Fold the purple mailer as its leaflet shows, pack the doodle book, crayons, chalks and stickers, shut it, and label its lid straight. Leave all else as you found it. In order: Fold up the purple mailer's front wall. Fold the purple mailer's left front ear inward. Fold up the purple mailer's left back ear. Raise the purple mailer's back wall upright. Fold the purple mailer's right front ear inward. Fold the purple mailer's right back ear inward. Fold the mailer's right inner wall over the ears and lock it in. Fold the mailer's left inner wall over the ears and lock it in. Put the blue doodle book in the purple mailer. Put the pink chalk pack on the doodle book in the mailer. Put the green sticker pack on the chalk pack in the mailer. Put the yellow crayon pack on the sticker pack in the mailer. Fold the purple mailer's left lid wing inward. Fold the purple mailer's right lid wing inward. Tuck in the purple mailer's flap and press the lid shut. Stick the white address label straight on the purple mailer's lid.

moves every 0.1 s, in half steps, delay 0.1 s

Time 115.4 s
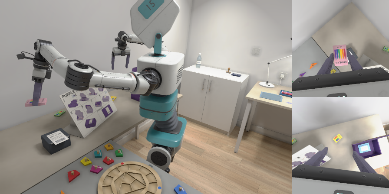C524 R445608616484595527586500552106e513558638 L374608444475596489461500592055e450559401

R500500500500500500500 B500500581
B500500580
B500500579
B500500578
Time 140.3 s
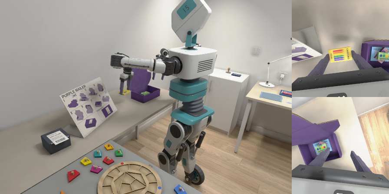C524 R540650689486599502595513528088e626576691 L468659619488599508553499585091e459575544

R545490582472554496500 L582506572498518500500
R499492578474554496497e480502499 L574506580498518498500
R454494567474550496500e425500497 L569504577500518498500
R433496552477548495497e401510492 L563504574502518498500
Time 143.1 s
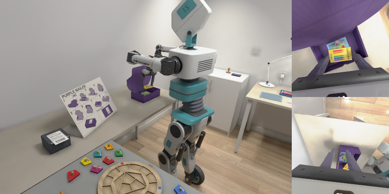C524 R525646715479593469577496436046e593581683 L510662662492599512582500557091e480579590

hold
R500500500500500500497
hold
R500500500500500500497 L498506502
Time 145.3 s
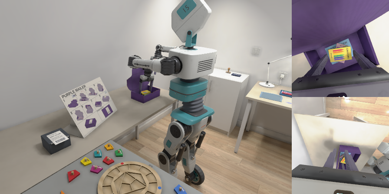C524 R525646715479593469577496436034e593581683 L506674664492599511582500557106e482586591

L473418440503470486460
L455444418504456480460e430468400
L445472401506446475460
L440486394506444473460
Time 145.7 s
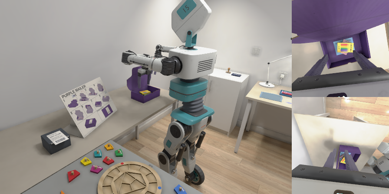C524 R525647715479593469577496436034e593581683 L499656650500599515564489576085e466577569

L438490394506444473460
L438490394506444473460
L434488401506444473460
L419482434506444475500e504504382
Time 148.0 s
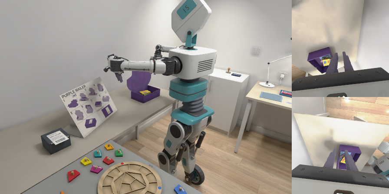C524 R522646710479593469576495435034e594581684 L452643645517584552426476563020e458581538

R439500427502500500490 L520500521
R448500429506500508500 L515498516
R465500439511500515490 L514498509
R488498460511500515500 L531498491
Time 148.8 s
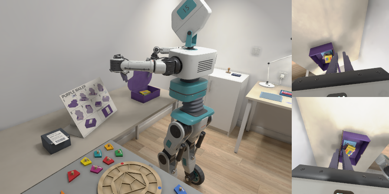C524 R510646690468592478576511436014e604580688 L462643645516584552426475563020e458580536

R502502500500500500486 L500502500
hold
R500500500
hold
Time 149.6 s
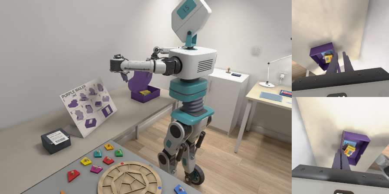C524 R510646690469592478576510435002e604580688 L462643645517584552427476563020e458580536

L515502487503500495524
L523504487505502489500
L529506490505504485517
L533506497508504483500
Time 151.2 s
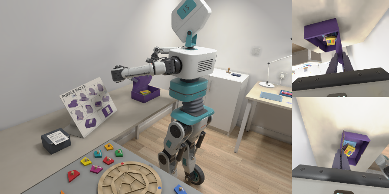C524 R510646691469592478576510436003e604580688 L484646657550554568424490565015e460596538

L501498515502500500500
hold
hold
L500500502
R500500498500498502522 L500500502500500500486
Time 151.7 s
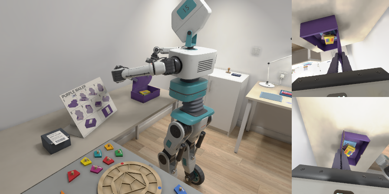C524 R510646691469592478575511435002e604580688 L484646659551553568425489565014e460597540

hold
hold
R500500498498500500500
hold
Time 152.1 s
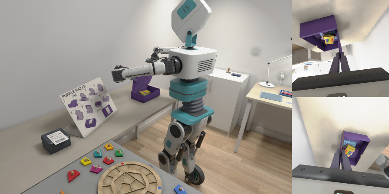C524 R510646690469592478576510436025e604580688 L484645659551553568425490565007e460597541

L500500500500498500500
hold
hold
hold
R520500529500498500500
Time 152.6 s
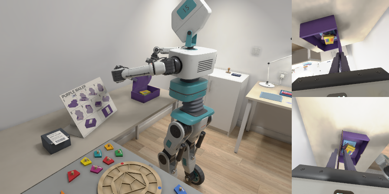C524 R510646690469592478576510435024e604580688 L484645659551553568425490565007e460597540

R540500558
R550500567
R550500559502498502500
R548502525505500505500
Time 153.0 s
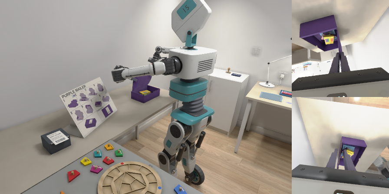C524 R518646702469592477576510436024e611581689 L484645659551553568425490565007e460597540

R542506487506500508500 L500500502498500498500
R532506466508500508500e572494508
R522506458508500510500e558492505
R509506451508498510500 L496500501
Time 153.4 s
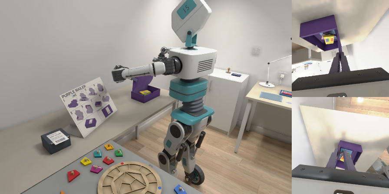C524 R527647700462591483575519437025e626580691 L484645659553553567426491566007e460597541

R497506450508498510500
R484504453506500510500
R481506459506500510500 L502502500503496505500
R498516463 L515506489516496520500
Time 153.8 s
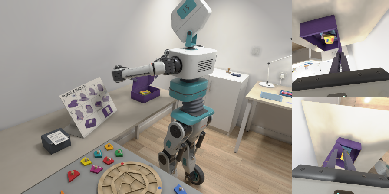C524 R526648691456589489573528438025e630580691 L484645659553553567425491566007e460597541

R520526466 L530512476530498538500
R529534472 L538520470537500545500
R526538477500498500500 L537524472535500543500
R518534484 L530524478527502533500
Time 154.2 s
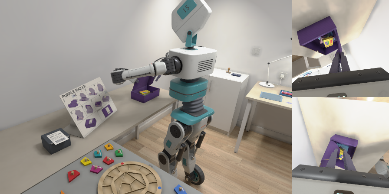C524 R530655683454588490573531439024e635583691 L490648654537548580431456558007e461598526

R510526490 L520520484519502525500
R508522492 L517520487516502520500e499492494
R508522492 L517518487514502520500e492474506
R508502512502500498540 L512514491509502514500e491468512
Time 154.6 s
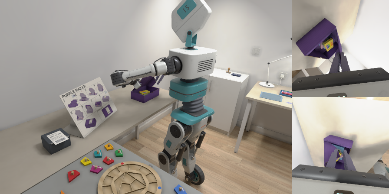C524 R533661680454588490573531439024e637585691 L494651651528540587442434548007e461595524

R508468547507502495540 L507508495503502507500
R503432558510504494540 L505504497
R498408543510506492533e492450500
R493396521510506490500e484440500
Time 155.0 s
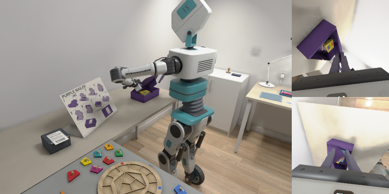C524 R534654688456590494573532440054e638581691 L495652650526538589446430546007e460593525

R485392501512504491500
R469410473512504492500
R448442439512504492500
R436468420510504492500
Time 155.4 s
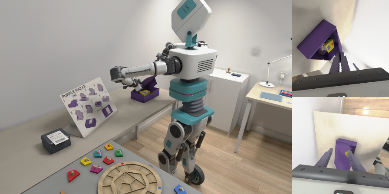C524 R530631688462592504573532439066e631569691 L495653650526538589446430546007e460592526

R432482413510506492500
R432494411512506492500
R434502411512504494500e388468458
R445508418510504494500
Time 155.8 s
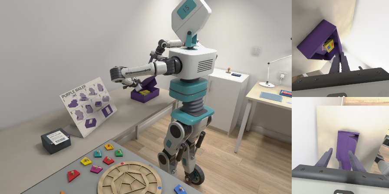C524 R515626669469594514572533439066e607561686 L495653650526538589446430546007e460592526

R462514426510504494500
R482522443509502496500 L502504498500500500500
R506530464 L502504498502500502500
R522542476 L504506499502500502500
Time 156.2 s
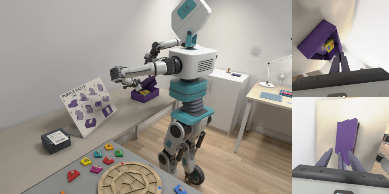C524 R507630652474594523572535440065e588558677 L495653650526538589446429546007e460592526

R525556481498500500500 L504506499503500505500
R518566486 L502504498505500505500
R510570492 L502502500505498503500
R502568498 L504502499507498504500
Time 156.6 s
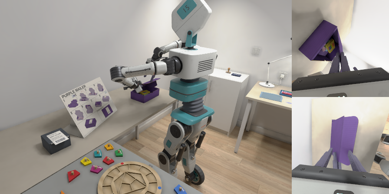C524 R511640648474594522572534440066e587562678 L496655649525537590450425544007e460592527

R495564505 L505504497507500506500
R490554510 L507504497509500506500
R485548513 L507506497509500506500
R484542515 L509506496510500509500
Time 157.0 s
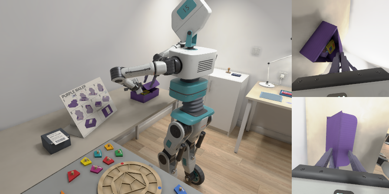C524 R510654649474594522572534440066e585570678 L497656648522533592456419539007e460594527

R484536515 L509510496510500510500
R486530515 L512512494511502513500
R489526514 L512514492513502513500
R491520510 L512516492511502513500
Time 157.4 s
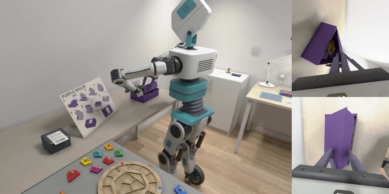C524 R507661651474594521572533440066e583574677 L498659648518527595464412532007e461598528

R496516507 L512516494511502513500
R499508504 L512516494511504513500
R502502502 L510518492509504512500
R512500492 L508516494508502510500
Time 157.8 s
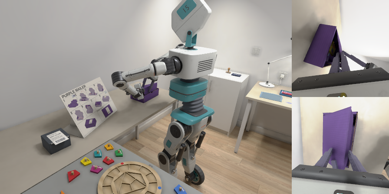C524 R507664651475594521573533440066e583576677 L499661647516520597473407523007e462602529

R530498478 L508512494
R532498477e505490503 L507506495
R517500487
hold
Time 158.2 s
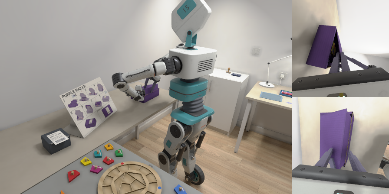C524 R512664647473594522572535440066e584574678 L500663646516518597477405521007e462602530

R500502498
hold
L500502500500500500519
hold
hold
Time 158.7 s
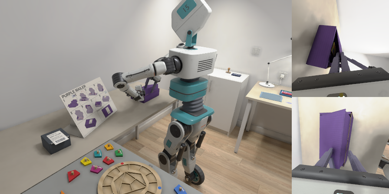C524 R513664647474594522572534440066e584574678 L500663646516518597477405521010e462603530

hold
hold
hold
L496496489500500498508
L491490469
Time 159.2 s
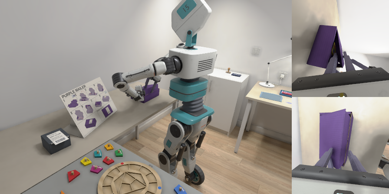C524 R513664647474594522572534440066e584574678 L500663646516518597477405521026e462603530

L486488452500500500504
L487488442
R500504502498498498500 L486490435
R502512502495492495500 L484488433
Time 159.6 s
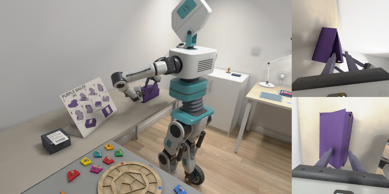C524 R513664647474594522572534440066e584574678 L497661634516518597477405522038e463597517

R502520502494492492500 L482482434
R504524501492496490500 L481476438
R505528497492500490500 L481468448
R505530497492500490500 L481456465
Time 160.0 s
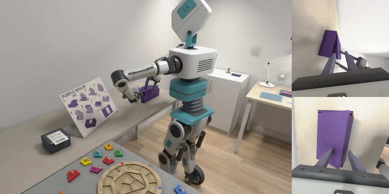C524 R513667647478596517576528442066e584576678 L493657621516518597477405522038e465592506

R502526498494500490500 L486460480
R502520500 L494482492
R500512502 L498496498
L498500500
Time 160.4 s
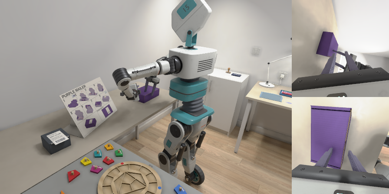C524 R514672647483598513578521441066e583580677 L491649616516518597477405522038e469586496

hold
hold
R500470502 L473500512500502500500
R500434502 L446500523
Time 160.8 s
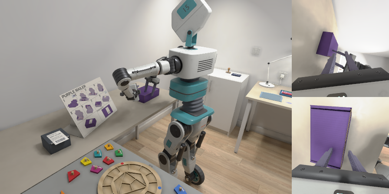C524 R514672647483598513578521441066e583580677 L490649616517518597476405521038e469586496

R498412502 L433498526498504500500
R500410498 L428498527498504502500
R502420500 L433498524498504502500
R500436500 L448498519
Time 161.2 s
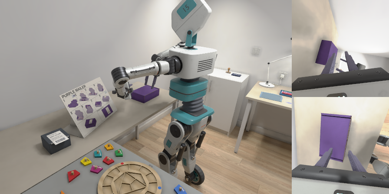C524 R514651647483598513578521441066e586568678 L473649623520519596478405524038e466585503

R500464500 L471500510
L491500504
L500500500500500500500
hold
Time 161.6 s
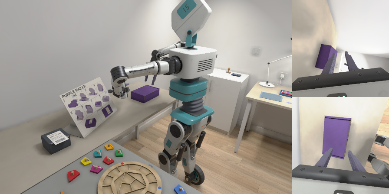C524 R514647647483598513578521441066e587566678 L469649624521519596478405524038e465585505

L500500500
B499500500
B495500494
R500500500 B489500484
B481500473
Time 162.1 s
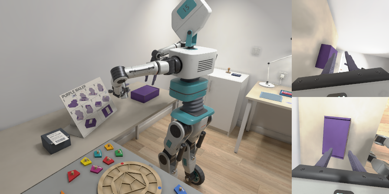C524 R515647647484598513577521440066e591566677 L471649625522520596478405524038e465585506

L502498500 B472501463
R502498500 L502498500 B465502454
B459502445
R502500500 B454502438
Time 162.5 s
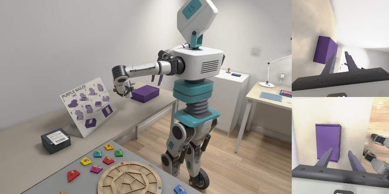C524 R534647645485598515569521431066e615566663 L487649629534519592481405527038e467585512

L502500500 B450503432
B447504428
B445504425
L500500500 B444504424
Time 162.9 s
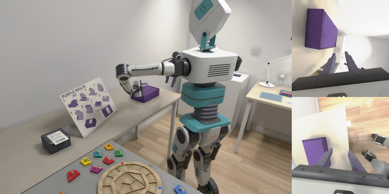C524 R566647636489598518552521417066e650566636 L517649630553519583488405530038e471586521

B444504424
B446504426
B449503430
L498500500 B452503436
